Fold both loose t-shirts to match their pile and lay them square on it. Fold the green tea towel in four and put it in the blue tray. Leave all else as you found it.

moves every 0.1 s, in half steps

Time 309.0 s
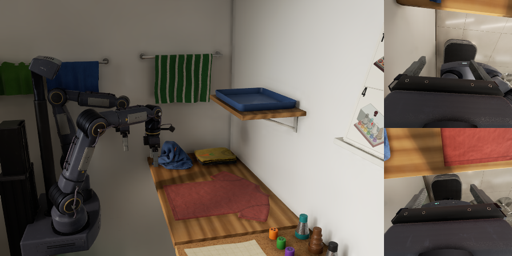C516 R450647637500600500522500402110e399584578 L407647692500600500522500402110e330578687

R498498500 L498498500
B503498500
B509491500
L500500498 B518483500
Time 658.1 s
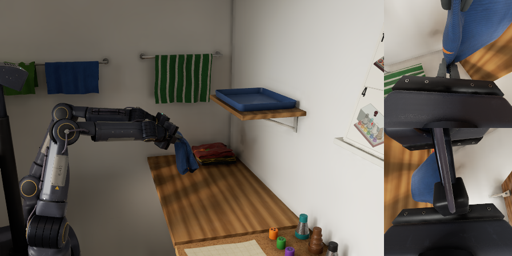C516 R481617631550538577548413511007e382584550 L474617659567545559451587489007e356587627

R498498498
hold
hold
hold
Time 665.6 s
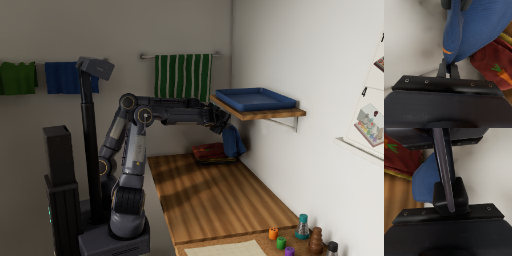C516 R542617684552538577549413511007e442584604 L536617712568545558451587490007e417587682

hold
hold
hold
hold
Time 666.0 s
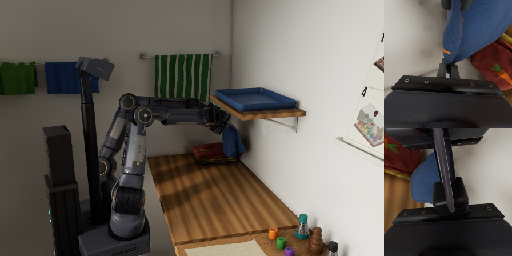C516 R542617684552538577549413511007e442584604 L536617712568545558451587490007e417587682

hold
hold
hold
hold
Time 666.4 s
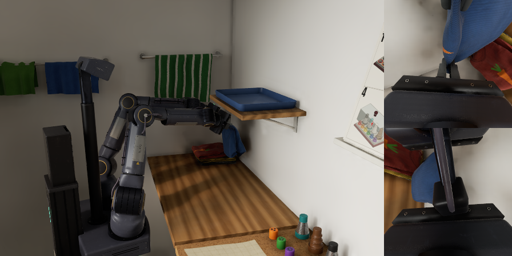C516 R542617684552538577549413511007e442584604 L536617712568545558451587490007e417587682

hold
hold
hold
R501498506 L501498506
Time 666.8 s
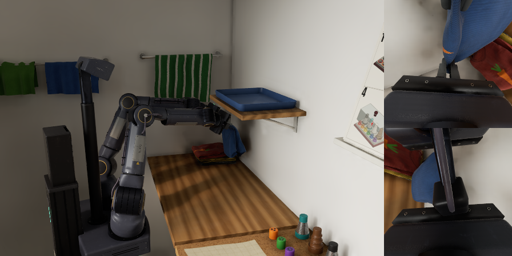C516 R542617684552538577549413510007e442584604 L536617712568545558451587490007e417587682

R504498517500500498500 L504500517500500498500
R507500527500500496500 L507500527501500494500
R511500535503500494500 L509498535503500494500
R510500539503500492500 L510500539503498494500
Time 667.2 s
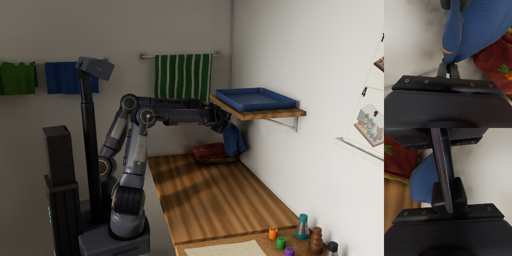C516 R544617689553536577546412510007e443587609 L537617717569543558454588490007e418587683

R508500541503498492500 L510502541501498492500
R508500539503500494500 L508502539501500492500
R508502539503500494500 L508500539503500492500
R506502543501500492500e508528541 L506500541503500494500
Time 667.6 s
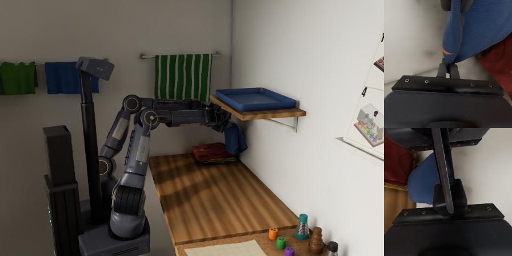C516 R546618699554533578542410509007e446591615 L540618726571538559459591491007e420589685

R506502541503500492500e506528541 L506500541501500494500
R502500542503498494500 L504502543501498492500
R504500541503500494500 L504502541503498492500
R504502539503500494500 L502502540503500494500
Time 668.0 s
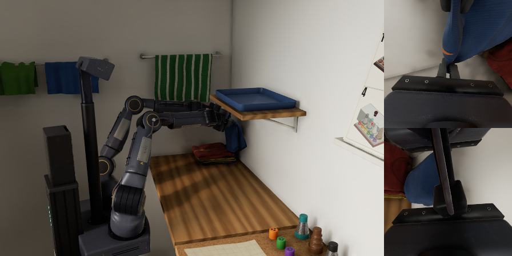C516 R547619709555529578537407508007e447596623 L541619737572534560464593492007e422591688

R502504540503500494500 L502502540501500494500
R500504538501500494500 L500504538501500494500
R498504538501500494500 L500504536503500494500
R499502528503500494500 L497502530
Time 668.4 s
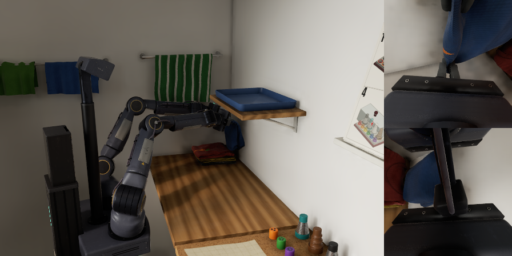C516 R548620718556526579533406508007e449602628 L542620746574530560467594493007e423592691

R498500518 L498502520500500496500
R497500508
L498498500
hold
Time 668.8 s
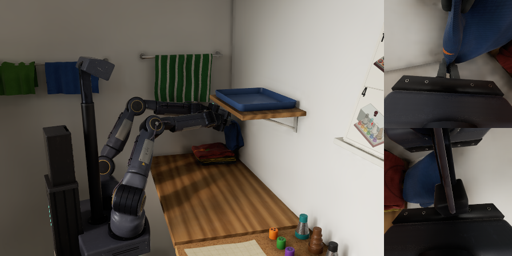C516 R548620720556525579532406507007e449604630 L541620748574529560468595493007e423593692

hold
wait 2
R498504498 L498504498
R494512495500500500500 L494514497500500502500
R488520495500500502500 L488522495500500504500
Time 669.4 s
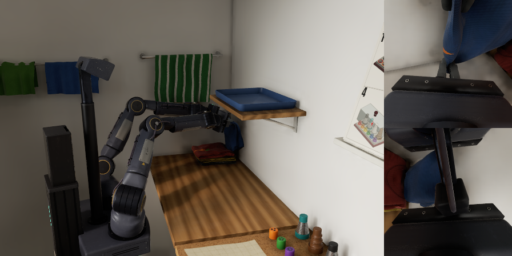C516 R547622720556525579532406507007e449603630 L541622748574530560468594493007e423593691

R480522494500500504500 L480522494500500504500
R473522493499500508500e477500506 L473518491499500506500
R467518491497500510500 L467518491497500510500
R465516490497500510500 L465518488497500510500
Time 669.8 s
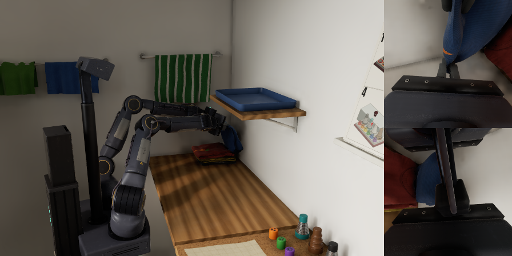C516 R542627719555529578537408509007e444602630 L536627747572535560463592491007e419591691

R465514488499500510500 L465516490499500510500
R465518490499500510500 L465516490499500510500
R467518491497500510500 L467518491497500510500
R467520491497500510500 L467520491497500510500
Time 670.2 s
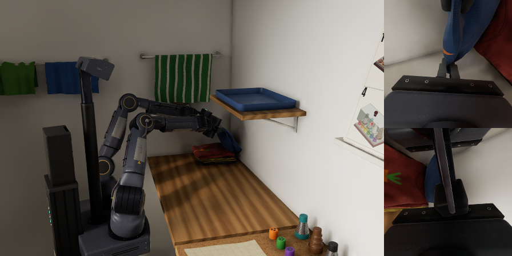C516 R534631717552535578545411510007e439600629 L528632745569542559455589490007e414588691

R469522491499500510500 L469520491497500510500
R469522491499500510500 L469522491499500510500
R471522491497500510500 L471524491499500510500
R473524491497500508500 L471524491497500508500
